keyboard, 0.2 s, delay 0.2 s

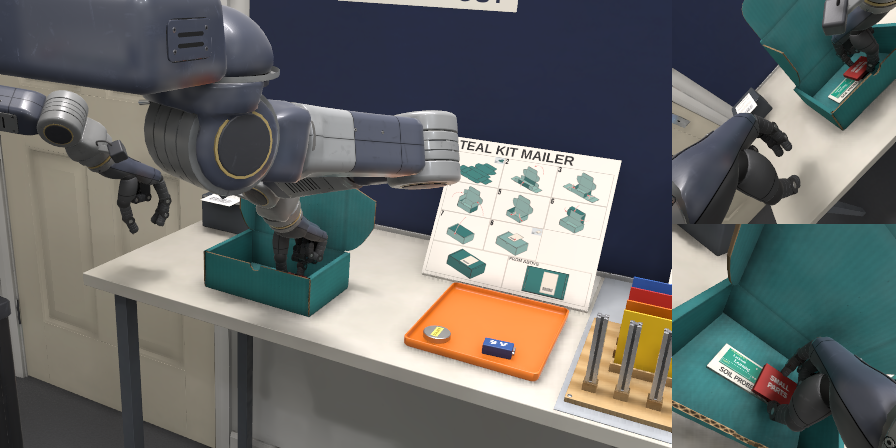R -54 513 1159, 0 100 0, 47 0 88, 23, tips 15 21 124, 15 72 125, 6 45 63, -10 43 56, -22 41 50. L -317 430 1182, 5 100 7, -67 9 -74, 34, tips 15 -22 125, 24 -71 125, 6 -71 125, -10 -40 66, -21 -39 60. Base. Camera 1344, 2 33 94, 100 -5 0

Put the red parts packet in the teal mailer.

R> d1 x15
